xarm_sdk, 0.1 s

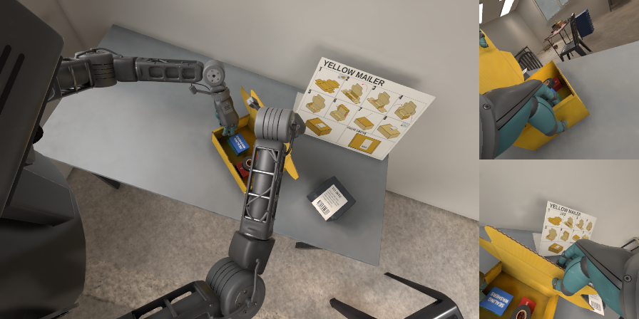R 632 55 251, -3 6 -100, 99 15 -2, 9, tips 16 36 122, 23 60 124, 6 60 123, -10 40 65. L 535 209 48, 3 -8 -100, -13 99 -8, 13, tips 15 -31 124, 24 -58 126, 6 -60 125, -10 -41 62. Base. Camera 310 -165 913, 25 26 -93, 91 -38 14
right.set_servo_cartesian([632.1, 54.8, 250.7, -178.7, -3.8, 98.3])
right.set_gripper_position(79)
right.move_thumb(15.9, 36.2, 122.3)
right.move_index(23.2, 60.5, 124.0)
right.move_middle(6.2, 59.7, 123.3)
right.move_ring(-10.1, 40.3, 65.0)
left.set_servo_cartesian([535.1, 208.7, 48.5, -175.2, 1.1, -172.4])
left.set_gripper_position(112)
left.move_thumb(15.4, -31.5, 124.5)
left.move_index(23.9, -58.3, 126.0)
left.move_middle(6.4, -60.0, 125.5)
left.move_ring(-10.4, -40.7, 62.4)
base.move(0.0, 0.0, 0.0)

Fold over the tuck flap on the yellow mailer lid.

right.set_servo_cartesian([633.6, 54.6, 247.0, -190.9, -3.8, 99.6])
right.set_gripper_position(0)
right.move_thumb(16.9, 50.2, 117.3)
right.move_index(22.2, 53.5, 122.0)
right.move_middle(5.2, 52.7, 121.3)
right.move_ring(-10.2, 40.2, 62.0)
left.set_servo_cartesian([533.4, 211.8, 38.8, -175.7, -0.2, -172.1])
left.set_gripper_position(39)
left.move_thumb(15.4, -36.4, 124.5)
left.move_index(23.9, -56.3, 125.0)
left.move_middle(6.4, -55.0, 125.5)
left.move_ring(-10.3, -40.5, 66.1)
base.move(0.0, 0.1, 0.0)
